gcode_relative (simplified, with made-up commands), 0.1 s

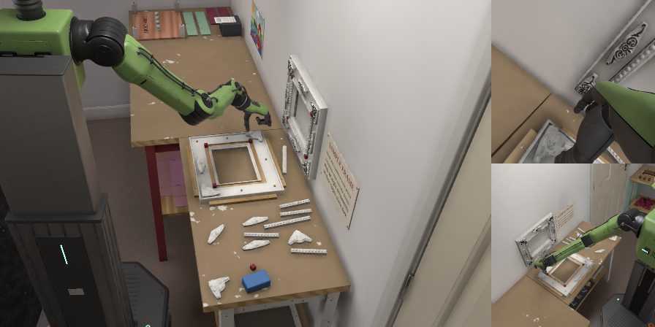R 431 -617 77, 2 -9 -100, 25 -96 9, 50, tips 16 4 125, 15 94 126, 6 43 74, -10 40 66. Base. Camera -1104 -467 1171, 76 -5 -64, -4 -100 3

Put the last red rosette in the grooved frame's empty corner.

G91 G1 X-17.5 Y5.4 Z3.9 A-1.4 B0.3 C3.1 S34.5
M100 (thumb) 0.4 4.7 0.1
M100 (index) 0.4 -2.4 0.1
